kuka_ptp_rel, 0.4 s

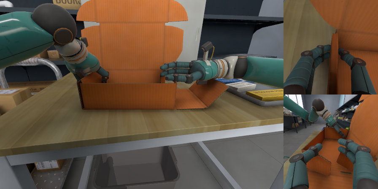R joints 60 50 -22 73 139 -72 -5, 564 -128 87, -1 100 -7, 99 1 11, 41, tips 0 -31 145, 12 27 146, -12 27 146. L joints 71 40 -37 107 19 -81 144, 650 110 46, 73 -7 -68, -7 -100 3, 16, tips 0 27 150, 12 -6 145, -12 -7 146. Torso joints 337. Base. Head -6 22. Camera 181 -9 176, 92 -10 -37, -10 -99 0

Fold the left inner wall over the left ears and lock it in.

R: PTP_REL {A1 0.09, A2 -0.05, A3 -0.03, A4 -0.17, A5 0.00, A6 -0.07, A7 -0.03}
R: GRIP(45.2)
R: SET_thumb({thumb_x 0.0, thumb_y -2.5, thumb_z -0.1})
R: SET_index({index_x 0.0, index_y 2.2, index_z 0.1})
R: SET_middle({middle_x 0.0, middle_y 1.4, middle_z 0.0})
L: PTP_REL {A1 -0.50, A2 -0.34, A3 -0.25, A4 -0.65, A5 -0.63, A6 0.84, A7 -0.01}
L: GRIP(1.5)
